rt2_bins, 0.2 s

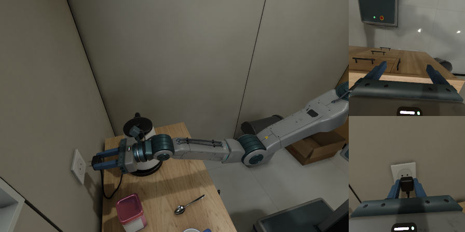R 993 -299 227, 98 -13 -12, -13 -99 0, 35. L 454 379 151, 0 0 -100, 0 100 0, 110. Camera 835 126 701, -18 -76 -63, -96 26 -4

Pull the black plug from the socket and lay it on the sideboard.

0 126 128 129 128 128 128 193 126 128 128 128 128 128 0
